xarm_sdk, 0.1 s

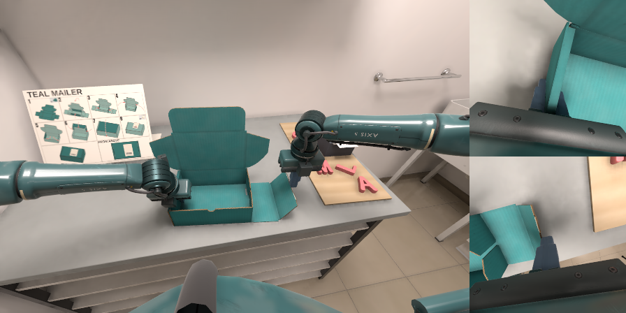R 456 -253 921, 1 -1 -100, -11 -99 1, 0. L 492 115 863, 36 -3 -93, -8 -100 0, 10. Base. Head -9 41. Camera 111 -13 1361, 74 -11 -66, -15 -99 0
right.set_servo_cartesian([456.2, -252.8, 920.9, 179.2, -0.4, -6.2])
right.set_gripper_position(0)
left.set_servo_cartesian([492.2, 115.3, 862.7, 179.9, -21.2, -4.6])
left.set_gripper_position(74)
base.move(0.0, 0.0, 0.0)
head.move(-8.6, 41.2)

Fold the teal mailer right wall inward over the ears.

right.set_servo_cartesian([458.9, -222.1, 926.9, 180.1, -0.2, -5.8])
left.set_servo_cartesian([492.8, 112.7, 858.4, 179.5, -22.3, -4.3])
left.set_gripper_position(60)
base.move(0.0, -0.1, 0.0)
